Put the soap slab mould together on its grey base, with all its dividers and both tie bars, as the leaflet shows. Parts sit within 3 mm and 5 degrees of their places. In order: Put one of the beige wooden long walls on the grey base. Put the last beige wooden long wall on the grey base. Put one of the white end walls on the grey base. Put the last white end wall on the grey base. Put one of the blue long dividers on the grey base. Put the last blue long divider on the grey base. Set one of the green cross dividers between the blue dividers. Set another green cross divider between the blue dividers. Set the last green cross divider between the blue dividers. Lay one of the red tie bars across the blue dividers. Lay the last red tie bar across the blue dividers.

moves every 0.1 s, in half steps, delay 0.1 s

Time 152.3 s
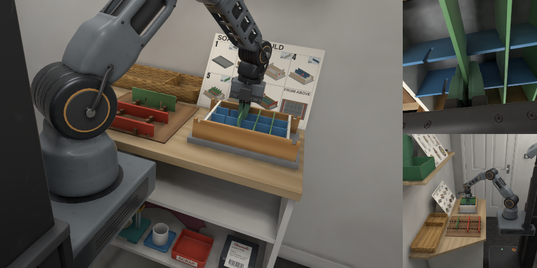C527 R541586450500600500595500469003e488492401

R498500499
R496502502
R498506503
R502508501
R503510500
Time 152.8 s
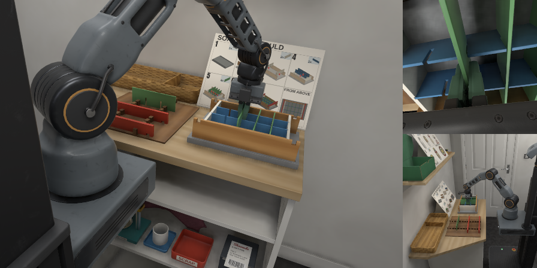C527 R541587450500600500595500470003e488492401

R501510498
R500510500
R500510500
R500510500
R500510500
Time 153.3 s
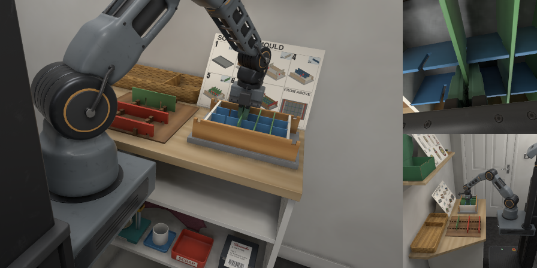C527 R541590450500600500595500469003e489493402

R499510502
R499512502
R500512500
R500508500
R500504500
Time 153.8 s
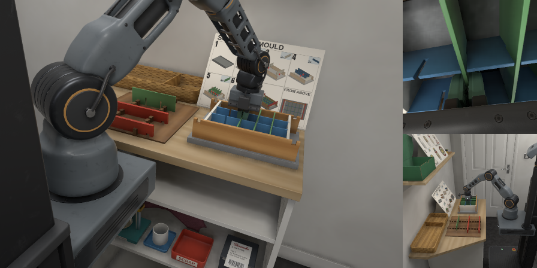C527 R541593450499600500595500469003e490495403

hold
hold
R500504500500500500515
R500504500500500500511
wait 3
R500500500
hold
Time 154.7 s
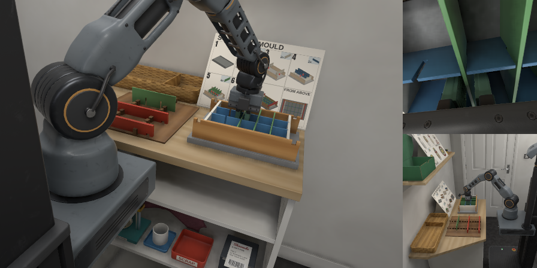C527 R541594450500600500595500470014e490495403

hold
hold
R500482500
R499458502
R494424505500496500500
